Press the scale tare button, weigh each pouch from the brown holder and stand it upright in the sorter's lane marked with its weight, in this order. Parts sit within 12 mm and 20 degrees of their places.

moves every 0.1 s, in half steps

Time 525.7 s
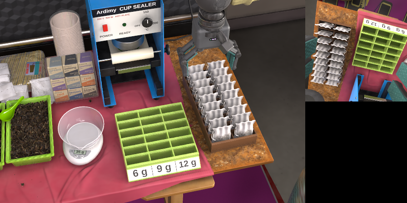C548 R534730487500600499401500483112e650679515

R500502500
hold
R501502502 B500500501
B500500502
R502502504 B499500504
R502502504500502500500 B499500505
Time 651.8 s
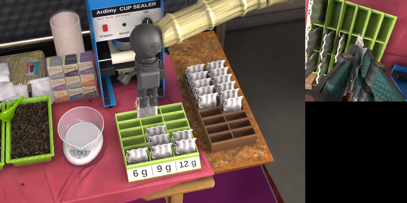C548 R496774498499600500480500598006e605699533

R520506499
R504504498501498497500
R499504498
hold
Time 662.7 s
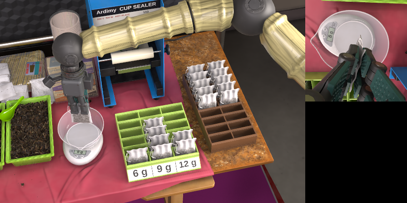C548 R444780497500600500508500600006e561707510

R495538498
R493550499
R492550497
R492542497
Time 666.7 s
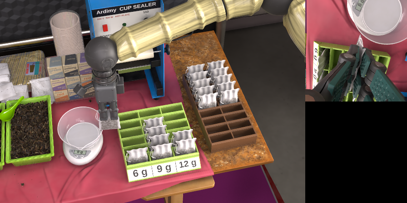C548 R469774485499600500489500599005e577698519

R582506458499482498500
R566508462499486498500
R545506470501488497500
R531504482499492498500
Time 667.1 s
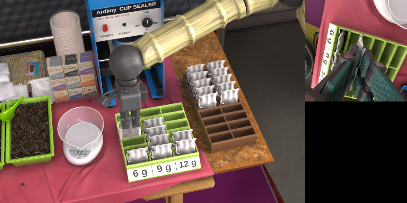C548 R483774478499600501479499598005e587695523

R516504492
hold
R497504499
hold
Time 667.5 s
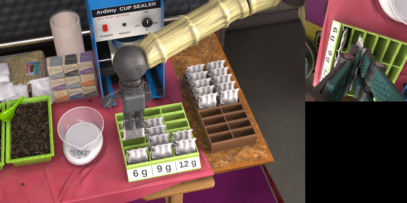C548 R484775478499600500479500598005e589695524

hold
R498518501
R499534503
R500554504
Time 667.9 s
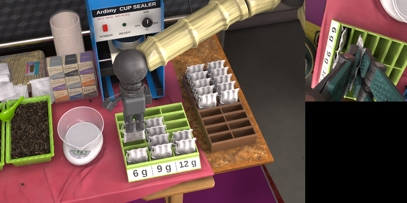C548 R485779478499600500479500598005e589696525

R499566503
R497568499e513528521
R497558499e514524520
R497554499e515520517
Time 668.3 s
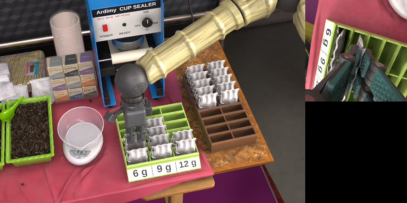C548 R485792478500600500479500598005e586702526

R498550501e517518516
R497544499
R496532502
R498518501
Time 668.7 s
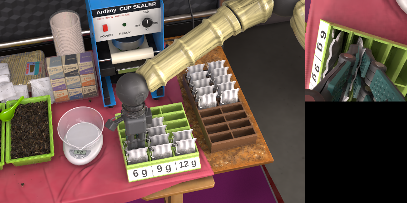C548 R485799478500600500479500598005e584706527

hold
hold
R497506499501500497514
hold
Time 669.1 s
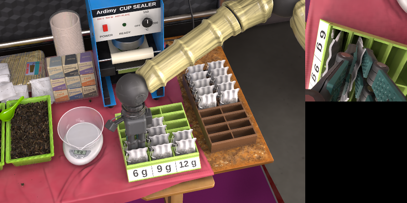C548 R485800478500600500479500598018e584706527

R497504499500500500500
hold
hold
R497488499
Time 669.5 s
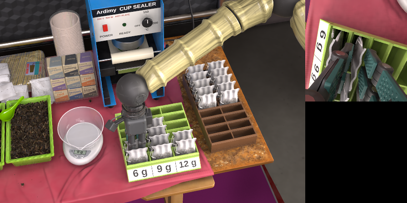C548 R485799478500600500479500598020e584706527

R497466499
R502450504
R509446509
R527458522
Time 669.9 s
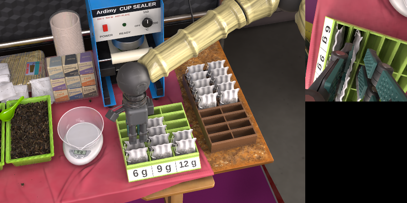C548 R487789480500600500479500598020e588702527

R549472540499498498500
R571488556
R583498566500498500500
R587504570
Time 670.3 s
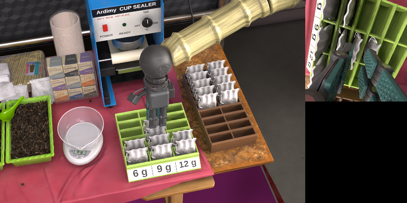C548 R503786492499600500478500597020e605701534

R587504570e635526546
R587504570501498497500e635534541
R587504570
R588504572
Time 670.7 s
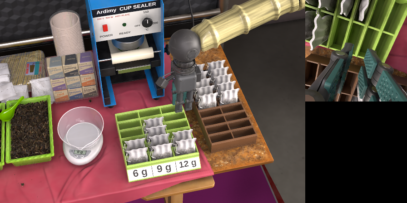C548 R522786507499600500477500597020e628706541

R587504570
R582508564501498497500
R569512557
R549518540
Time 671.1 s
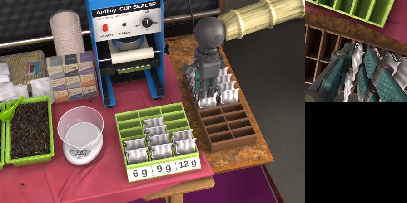C548 R539787520499600500476500597020e650714544

R525524523
R507520510
hold
hold
hold
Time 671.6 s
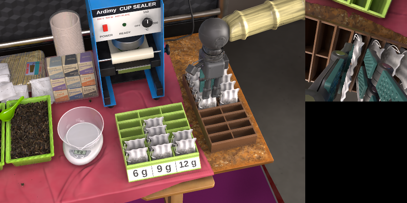C548 R541790522500600500476500597020e654716545

hold
R499516503
R500530504
R499540503
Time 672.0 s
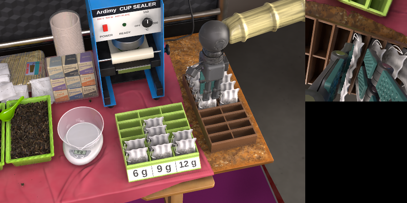C548 R541794522500600500476500597020e654717545

R498542501
R497532499
R497522499
R497514499
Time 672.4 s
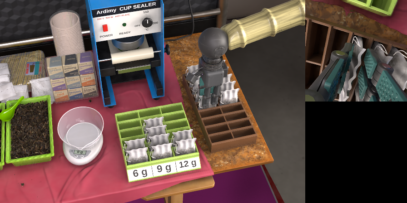C548 R541799522500600500476500597020e653719546

hold
R498504501
R498502501500500500486
hold
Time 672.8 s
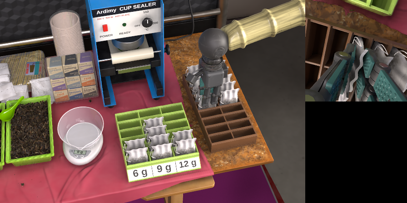C548 R542800522500600500476500597013e653719546

hold
hold
R497500499
R497480499
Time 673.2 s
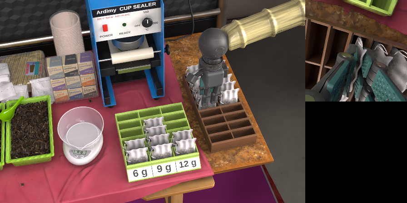C548 R542799522500600500476500597008e653719546

R497456499500500500497e535508498
R497432499
R497420499
R497420499
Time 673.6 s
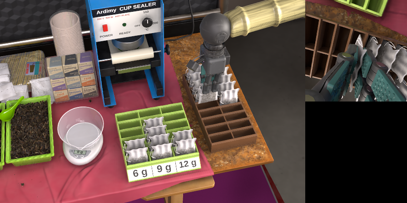C548 R541784522499600500476500597008e655716545

R492432497
R474450493499502498500
R451464487499506498500
R420478480500508500500
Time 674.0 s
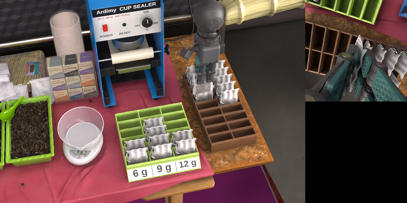C548 R534773520500600499478501598008e651710543

R399490473500508500500
R389498471500510500500
R386502470502512499500e414478485
R388502469501510502500
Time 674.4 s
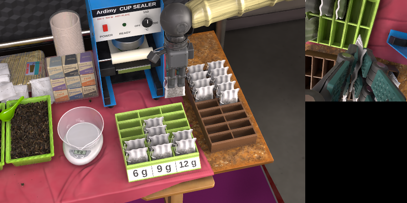C548 R512772514501600500486500599008e627702539

R386504470501510502500
R386504470501510502500
R386504470501510502500
R386504470501510502500
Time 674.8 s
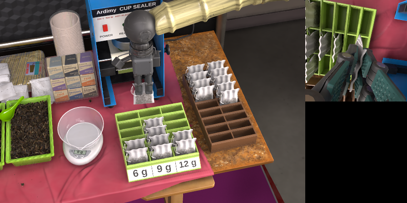C548 R488772508501600500493500600008e603698532

R387502472501512502500
R387504472501512502500
R387504472501510502500
R390506473501510502500
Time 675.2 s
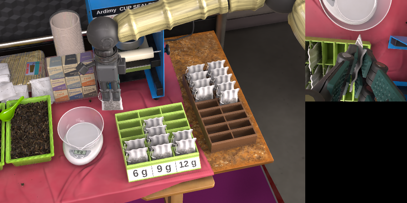C548 R464772502501600500501500600008e581698522

R394508473501510502500
R407514475499508503500
R421522482501508502500
R443532489501506502500
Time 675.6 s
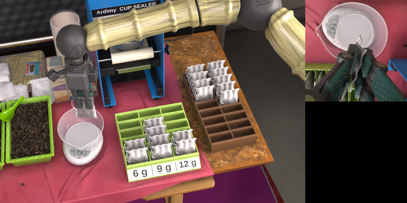C548 R446775497501600500507500600008e563703510

R461538493
R479534499
R492524502
R501512502
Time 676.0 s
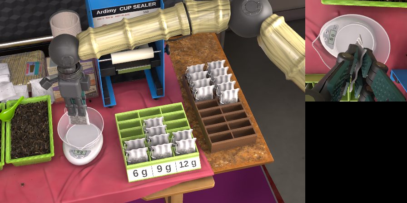C548 R442781496500600500508500600008e559707508

hold
hold
R503500505500502500500
hold
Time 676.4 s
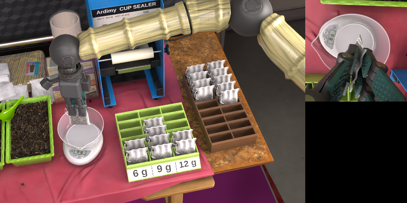C548 R442781497500600500508500600008e560706510

hold
hold
hold
R499504498
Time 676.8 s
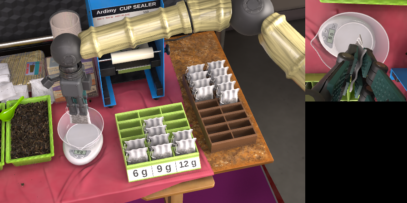C548 R443781497500600500508500600008e561706510

R498504496
hold
hold
hold
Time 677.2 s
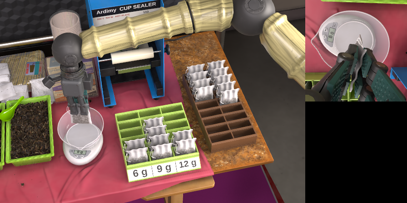C548 R444780497500600500508500600008e560706510

hold
R492522497
R491540496
R494550496500498500500
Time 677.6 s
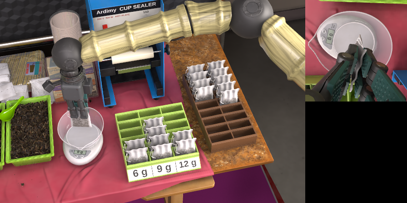C548 R443785497500600500508500600008e558708509

R497548499500498500500
R501538502
R501526502
R501514502
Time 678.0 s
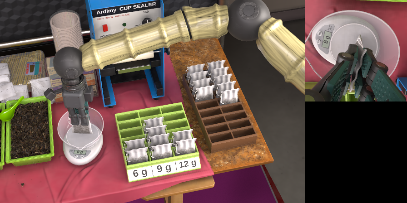C548 R443792497500600500507500600008e558711510

R500508500500500500518
hold
hold
hold
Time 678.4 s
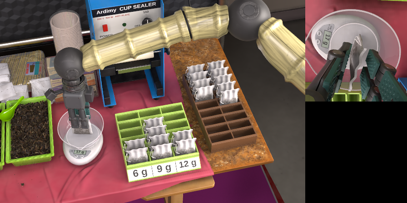C548 R443792497500600500507500600026e558711511

hold
hold
R496504500
hold
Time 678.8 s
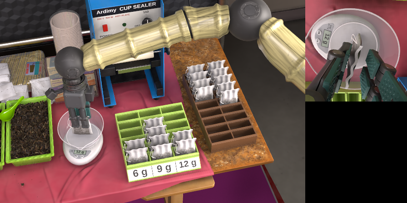C548 R444792497500600500508500600026e558712510

hold
hold
hold
hold
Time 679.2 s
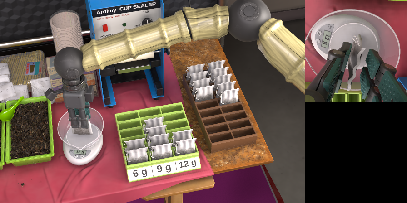C548 R443792497500600500507500600026e557712510

hold
hold
hold
hold
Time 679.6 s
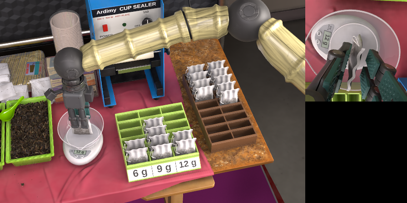C548 R443792497500600500507500600026e557712510

hold
R498504501
hold
hold
